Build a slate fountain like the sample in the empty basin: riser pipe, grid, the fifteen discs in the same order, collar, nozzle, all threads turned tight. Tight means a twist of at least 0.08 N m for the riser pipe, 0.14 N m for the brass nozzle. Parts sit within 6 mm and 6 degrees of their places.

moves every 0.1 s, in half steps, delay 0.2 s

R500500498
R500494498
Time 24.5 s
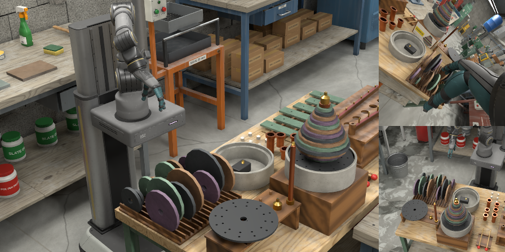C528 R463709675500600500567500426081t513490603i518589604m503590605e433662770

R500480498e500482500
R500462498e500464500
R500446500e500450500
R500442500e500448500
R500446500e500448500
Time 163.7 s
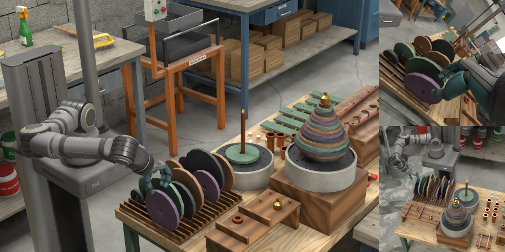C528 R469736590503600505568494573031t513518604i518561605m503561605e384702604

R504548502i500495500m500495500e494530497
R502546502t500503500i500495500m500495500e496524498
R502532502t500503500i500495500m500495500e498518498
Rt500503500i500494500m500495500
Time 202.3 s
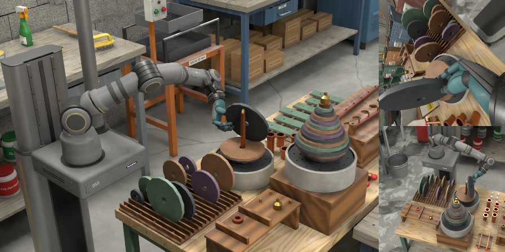C528 R528735683563501423455582464000t495535601i517541603m504550607e459688679

hold
R500498498504500500500t508506500i500498499m500496499
R500498500t499500500i500499500m499500500
R502498500502500500500t500499500i500501500m499501500
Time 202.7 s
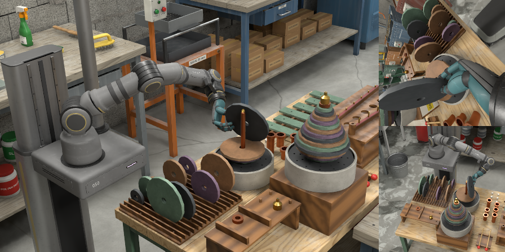C528 R528735683563501423455582464000t495535601i517542603m504550607e459688679

R502498502t501498500i500502500m500502499
R502498502t502498500i500503500m500502499
R502498502t501497500i500503500m500503499
Rt507489502i500510501m500507499
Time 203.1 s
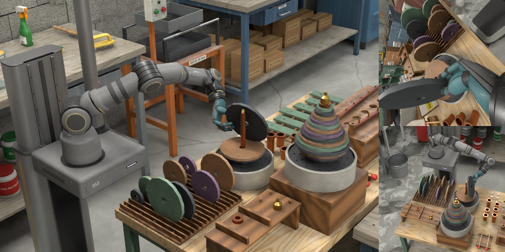C528 R528735684563502423455582465002t494533601i517543603m504552607e459688679

R502498500t512485503i500516502m500512498
Rt513484503i500519502m500512499
Rt511489502i500512501m500507500
R498498498t507495501m500502500
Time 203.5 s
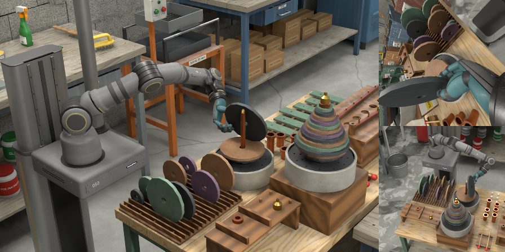C528 R528735684563502423455582465024t503522603i517556605m504561605e459688679

Rt504498500
Rt502499500
R498500496
Rt501500500
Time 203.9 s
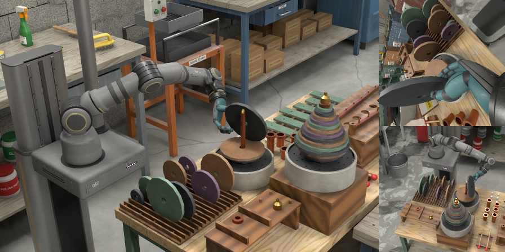C528 R528735684563502423455582465038t512514605i518564606m504565605e459688680

hold
R498498498
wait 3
R493498507498500500500
R484496516
R469494529e490488523
R456490536e483476526
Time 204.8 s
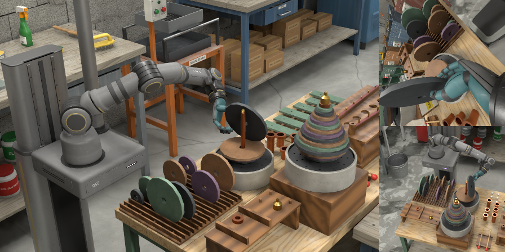C528 R528735684563502423455582465038t512514605i518564606m504565605e459688680

R448488539500502500500e477472530
R448486537502502500500e475470528
R455482526512506503500
R465474510526510505500
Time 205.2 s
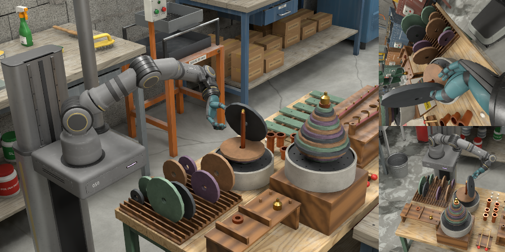C528 R521733690563501423455582464038t512514605i518564606m504565605e457685683

R474464495539516508500
R478454484551522509500
R480448478559528510500
R480446476561530508500
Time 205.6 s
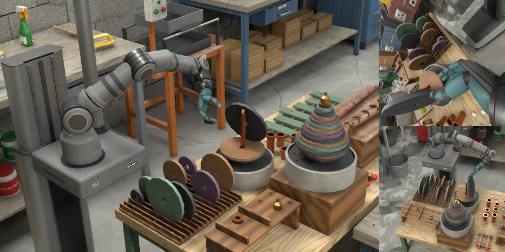C528 R515730693559512420451584477038t512514605i518564606m504565605e453678682

R482448476561534508500
R485450474560536506500
R491452473557540508500
R495452473555542508500
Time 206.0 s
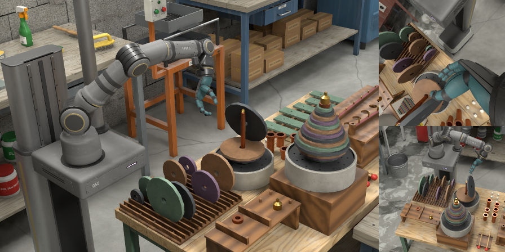C528 R510722690544544421446583517038t512514605i518564606m504565605e449670672

R499456474554544508500
R505460472552546507500
R511464471550550507500
R517468472550550507500
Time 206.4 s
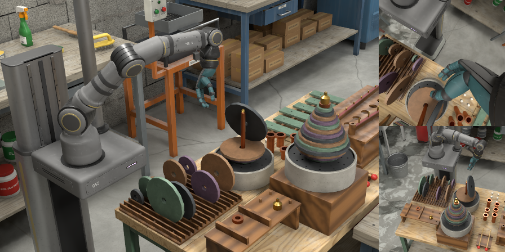C528 R509715686523571433452568556038t512514605i518564606m504565605e446668664

R523472472548552507500
R527474471548552505500
R531476469546552501500
R533478469545554495500
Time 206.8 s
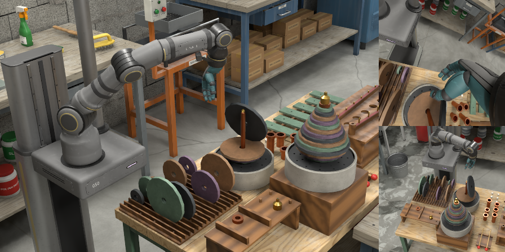C528 R511710683502589454472544585038t512514605i518564606m504565605e447670657

R533478469543554488500
R533480471542554484500
R531478471540552478500
R531480471539552474500e438474443
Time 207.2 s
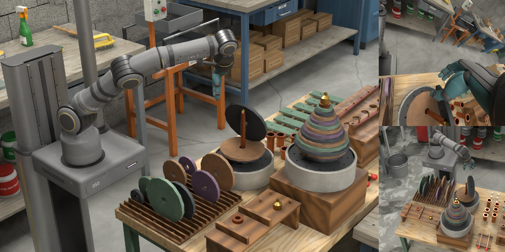C528 R516706679493598481502519598038t512514605i518564606m504565605e446671649

R529480473533554469500e427468450
R529480473530554467500e424466462
R527482477524550464500
R524486480520546466500
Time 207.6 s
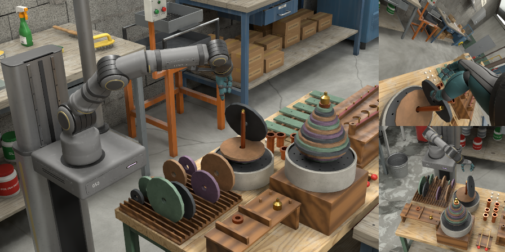C528 R522703675505600505534493594038t512514605i518564606m504565605e436666639

R522502486513536471500
R521518490506526479500
R521534496503514488500
R518538502
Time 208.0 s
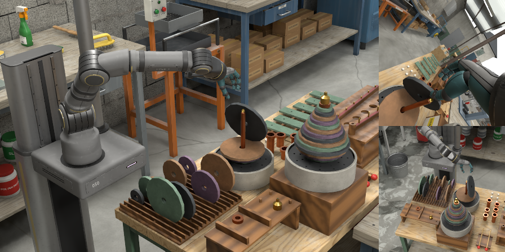C528 R527701672528595513556473579038t512514605i518564606m504565605e424661636

R512528501500502498500
hold
hold
hold
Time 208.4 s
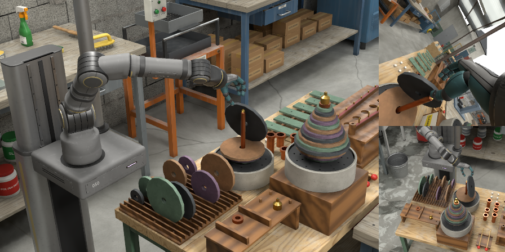C528 R531706672533594512559469575038t512514605i518564606m504565605e425662634

R502510500t500503500i500497500m500497500
R506522503t500505500i500494500m500495500
R510532503t500505500m500495500
R512532503t500505500i500494500m500495500
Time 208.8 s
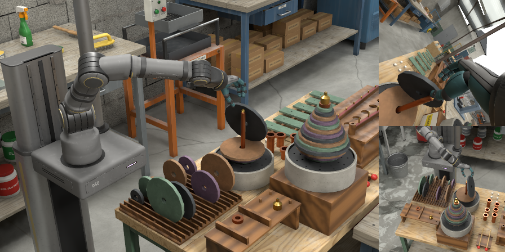C528 R531708672534593512559469575036t512515605i517563606m504564605e425662634

R510532503t500505500i500494500m500495500
R508528501t500504500i500494500m500495500
Rt500505500i500494500m500495500
R502508500t500505500i500494500m500495500
